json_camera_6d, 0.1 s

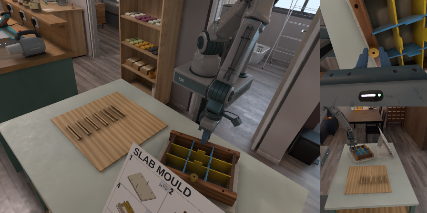R 184 130 806, -9 81 59, -58 43 -69, 26. Base. Camera 1454, 9 -80 -59
{"arm": {"position": [0.184, 0.130, 0.806], "rotation": [0.808, 0.404, -0.429, -0.582, 0.434, -0.688], "gripper": 0.026}, "base": [0.000, 0.000, 0.000]}

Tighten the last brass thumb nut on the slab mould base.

{"arm": {"position": [0.183, 0.131, 0.807], "rotation": [0.915, 0.301, -0.270, -0.394, 0.511, -0.764], "gripper": 0.036}, "base": [0.000, 0.000, 0.000]}
